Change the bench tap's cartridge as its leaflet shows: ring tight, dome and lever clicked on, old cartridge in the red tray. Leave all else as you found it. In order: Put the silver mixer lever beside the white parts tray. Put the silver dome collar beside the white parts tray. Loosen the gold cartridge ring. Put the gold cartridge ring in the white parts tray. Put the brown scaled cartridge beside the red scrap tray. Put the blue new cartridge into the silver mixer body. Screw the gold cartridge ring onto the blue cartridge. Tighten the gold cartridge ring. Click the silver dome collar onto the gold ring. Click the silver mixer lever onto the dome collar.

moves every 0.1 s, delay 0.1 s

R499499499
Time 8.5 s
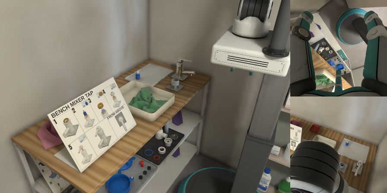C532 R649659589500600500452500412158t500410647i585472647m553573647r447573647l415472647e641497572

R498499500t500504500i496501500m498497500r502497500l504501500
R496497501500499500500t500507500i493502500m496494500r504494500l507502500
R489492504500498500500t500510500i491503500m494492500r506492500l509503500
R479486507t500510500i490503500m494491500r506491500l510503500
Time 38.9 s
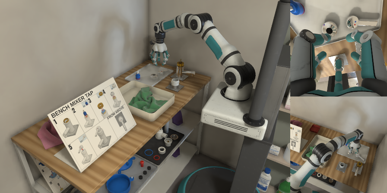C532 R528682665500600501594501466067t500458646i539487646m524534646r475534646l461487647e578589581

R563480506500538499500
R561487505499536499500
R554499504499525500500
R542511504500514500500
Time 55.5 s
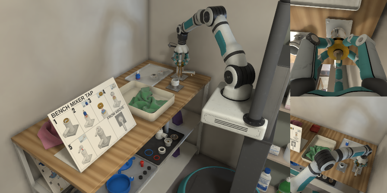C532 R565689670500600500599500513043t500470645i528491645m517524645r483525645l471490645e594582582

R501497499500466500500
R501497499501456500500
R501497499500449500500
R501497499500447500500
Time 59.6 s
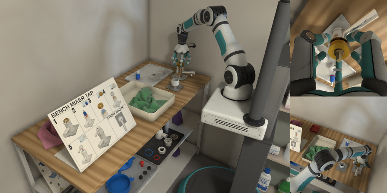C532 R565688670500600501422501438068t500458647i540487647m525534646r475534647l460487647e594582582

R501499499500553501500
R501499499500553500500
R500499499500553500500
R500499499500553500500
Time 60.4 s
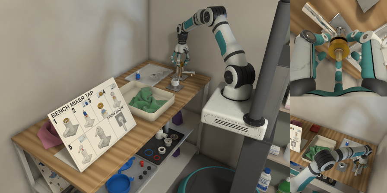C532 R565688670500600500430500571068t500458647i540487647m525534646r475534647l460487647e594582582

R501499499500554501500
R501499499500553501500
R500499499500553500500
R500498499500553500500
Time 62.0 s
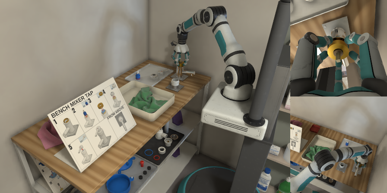C532 R565688670500600500596500471049t500468647i531490647m519526647r481527647l468490647e594582582

Rt500523487i470510481m481475482r519472480l533510480
Rt500532480i460513470m475466471r525464469l543514468
Ri461513472m476468473
R500497499501497500500t500530482i462512473
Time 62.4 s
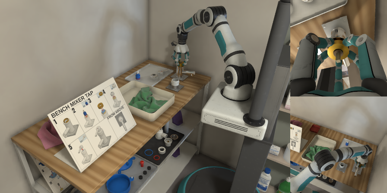C532 R565688670500600500595500470044t500470645i527491644m517524644r482525645l470490646e594582582

R500497499501489500500
R501497499500478500500
R501497499500465500500
R500497499500455500500
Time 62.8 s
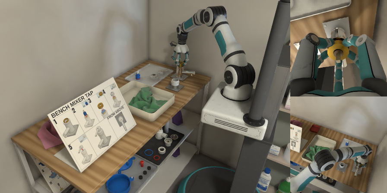C532 R565688670500600500600500492044t500471645i527491644m517524644r482525645l470490646e594582582

R500497499500450500500
R501497499500447500500
R501497499500446500500
R501497499500446500500r523464470l541515469
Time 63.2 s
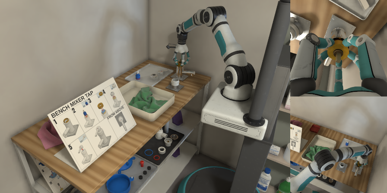C532 R565688670500600500585500553044t500471645i527491644m517524644r482525645l470490646e594582582

R501497499500447500500
R501497499500447500500
R501497499500446500500
R501496499500446500500
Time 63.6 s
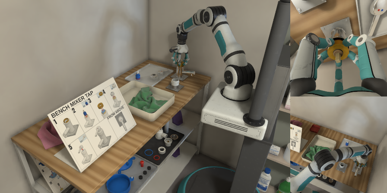C532 R565688670500600500512500599044t500470645i527491644m517524644r482525645l470490646e594582582

R501496500500447500500
R501496500500447500500
R501496500500446500500
R501496500500446500500i462511473m477468474l541516469
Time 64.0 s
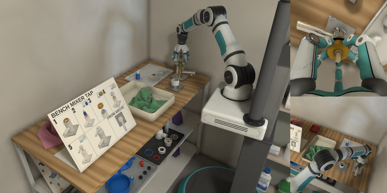C532 R565688670500600500438500579044t500470645i527491644m517524644r482525645l470490646e594582582

R501496500500447500500
R501496500500447500500
R501496500501446500500
R501495500501446500500
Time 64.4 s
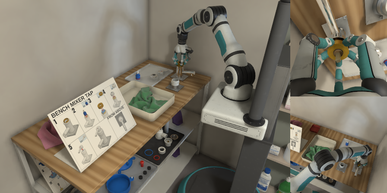C532 R565688670500600500402500522044t500471645i527491644m518523644r483525645l470490646e594582582

R500495500500447500500
R500495500500447499500
R500496500500446500500
R500498499500446500500
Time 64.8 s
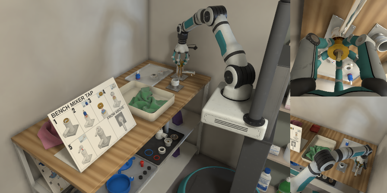C532 R565687670500600500422500438044t500471645i527491644m518523644r483526645l470491646e594582582

R501498499500448500500m476469474r521463470
R501497499501451500500
R501497499500458500500
R501496498500470500500
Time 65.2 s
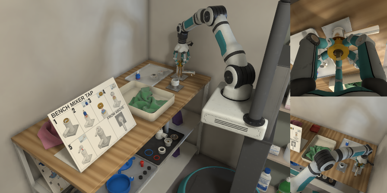C532 R565687670500600500476500403044t500471645i527491644m517524644r482525645l470490646e594581582

R500497499500482500500
hold
R500499499500498500500
hold
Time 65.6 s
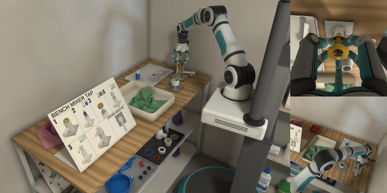C532 R565686670500600500507500400044t500471645i527491644m517524644r482525645l470490646e594581582

hold
R501496498
R501492498
R501484499
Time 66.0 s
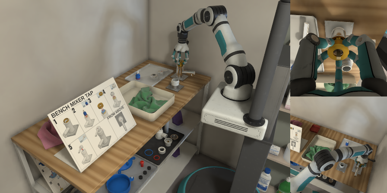C532 R565685670500600500507500400044t500471645i527491644m517524644r482525645l470490646e594581581

R499476498
R493470496500499500500t500529483i463512474r521462470
R483470493
R469482487500505500500
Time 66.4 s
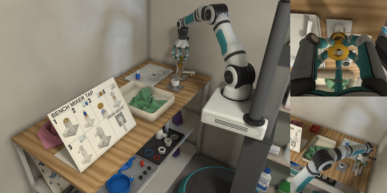C532 R563675669500600500508500400044t500471645i527491644m517524644r482525645l470490646e594577578

R456496482500513500500
R448507480500523500500
R444512479500531500500
R442516478500534500500i463511474m477469475r522463469l541517468
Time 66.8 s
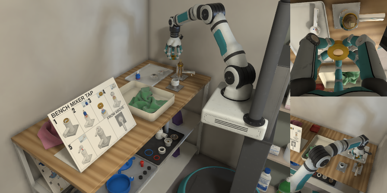C532 R544675662501600500483500401044t500471645i527491644m517524644r482525645l470490646e585579575

R441518477500534501500
R445520478500536501500
R450522480500536501500
R454531482500524500500
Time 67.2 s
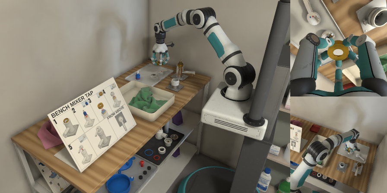C532 R523682654500600500442500418044t500471645i527491644m517524644r482525645l470490646e576583574

R458540484500510500500
R470549488
R484549493501499501500
R495539498
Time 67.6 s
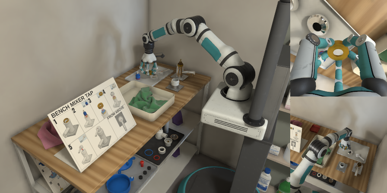C532 R504702647501600500426501433044t500471645i527491644m517524644r482525645l470490646e564598576

R500526499
R502516500
R502510499
R501506500
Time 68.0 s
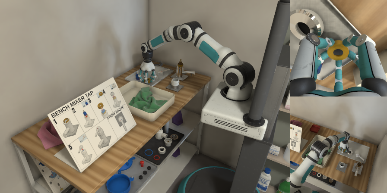C532 R504713646500600501426501432044t500471645i527491644m517524644r482525645l470490646e562602578

R501503499
R501501500
hold
R501500499
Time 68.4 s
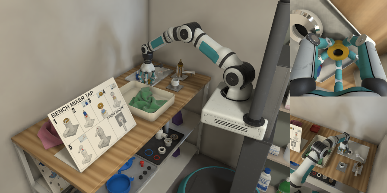C532 R504714646500600501426501432044t500471645i527491644m517524644r482525645l470490646e562603578

Ri463510475r522462469l542517467
Rt500523488i471508483m482476483r519470479l534514478
Rt500508497i489503496m493491496r507488495l513505495
R501499499t500499500i500501500m500500501r500500501l500500501
Ri501500500m500501500r499500500l499500500
Rt500500499r500500499
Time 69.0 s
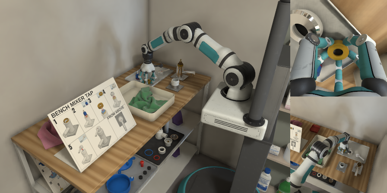C532 R504714646500600501426500432048t500468645i529490645m518525645r481527646l468489647e562602578

Rt500500499i500500499m500500499r500500499l500500499
Rt500498499i502499499m501502499r499501499l498500499
Rt500498500r498501500
R501496500t500498500m501502500r498501500
R501492500t500500501m501501500r499501500
R501480499t500499500i502500501m501501501l499499500
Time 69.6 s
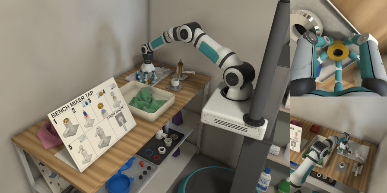C532 R504713646500600501426501432052t500466645i531490644m519527644r479528645l466489646e562602578

R502468499t500498501i504499502m502502502r499502501l499499501
R507454502500501500500t500497501m502503502l498499501
R516448505500503500500t500497501i503499501m502502501
R530449510500508500500t500498501i502499501
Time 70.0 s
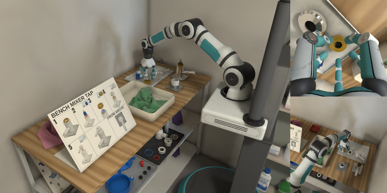C532 R506699647500600501426501433057t500464646i534489646m521529646r478530646l465488646e567592575

R542456515499514500500m501501500
R551466518499522500500
R555473520500527500500
R558478521500529500500
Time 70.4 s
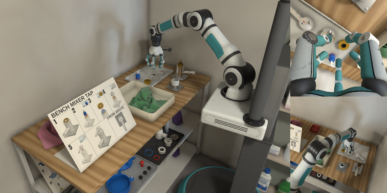C532 R521683653500600500414500449059t500462647i536488647m522530646r478530646l464488646e575584574

R559480521500529500500
R559483520500530499500
R557485520500531499500
R554493519500524500500
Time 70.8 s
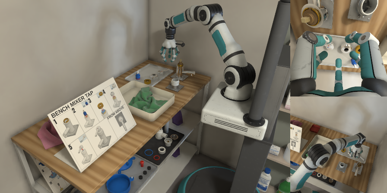C532 R548674664500600501400500496059t500462647i536488647m522531646r478530646l464488646e589577576

R547501517500516500500
R531514510500508500500
R514523504500503499500t500502500i498501500m499499500r501499500l501501500
R504525500t500505500i495502500m497496500r503496500l505502500
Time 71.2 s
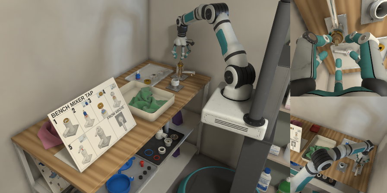C532 R565677670500600500401500517059t500462647i536488647m522531646r478530646l464488646e595579580

R501521499t500508500i492503500m495493500r505493500l508503500
R501513498t500510500i490504500m494491500r506491500l510503500
R500507498t500511500i489504500m493491500r507491500l511503500
Rt500512500i488504500m493490500r507490500l512504500
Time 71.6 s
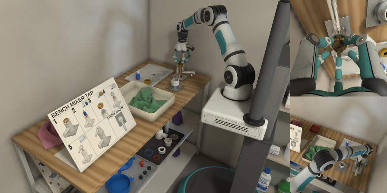C532 R565685670501600500402501517042t500472647i528491647m517524647r483523647l472491647e594581581

Rt500512500i488504500m493490500r507490500l512504500
Rt500506500i496501499m496494500r504495500l507502500
Rt500509495i486504492m492489493r508489493l513504493
Rt500520487i471509479m483477480r517476480l527509480
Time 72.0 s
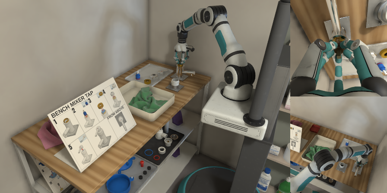C532 R565686670501600500402501517021t500482647i518494647m511515647r489515647l483494647e594581581

Rt500523484i468510476m481474476r519473475l530510476
R501499499m482475478r518475477l528510478
Ri470510478
Rt500521486l528509479
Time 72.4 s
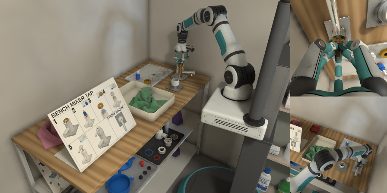C532 R565686670501600500402501517016t500484645i516495645m510514645r490513645l485495645e594581581

R500496499
R500493499
R500488499
R501483499
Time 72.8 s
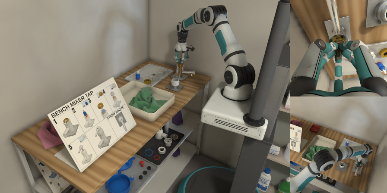C532 R565684670501600500402501517016t500484645i516495645m510514645r490513645l485495645e594581581

R501479499
R500475499t500523484i469510476m482474476r520474475l530510476
R500467498t500526482i465511472m480471472r522471471l533511472
R497462496500499500500t500528479i462512467m478468467r524469466l536512468
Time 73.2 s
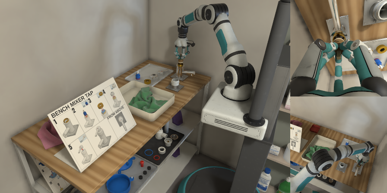C532 R565673670501600500402501517016t500484645i515495645m510514645r490513645l485495645e595577578

R484465488500496500500t500527480i463511468m478469468r523469467l535512469
R468475478500495500500t500522485i469509477m482474477r520474476l529510477
R455486469500502500500t500521487i471509479m483475479r519476478l528509480
R448495465500510500500t500521486l528509479
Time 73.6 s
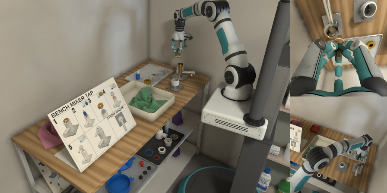C532 R553662662501600501401500515016t500484645i515495645m510514645r490513645l485495645e592572571

R446501463500516500500m483475478
R446503462500520501500t500524483i467510474m481472474r521472473l531510475
R446504462500521501500t500527480i464511469m479469469r522470468l534511470
R446505463500521501500t500529478i461512465m477467465r524467464l537512466
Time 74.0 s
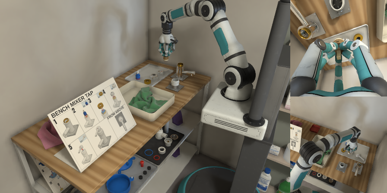C532 R533663648501600501407500537016t500484645i515495645m510513645r490513645l485495645e586570566

R446505464500521501500
R446505463499521501500
R446504463499522500500
R446504463500522500500
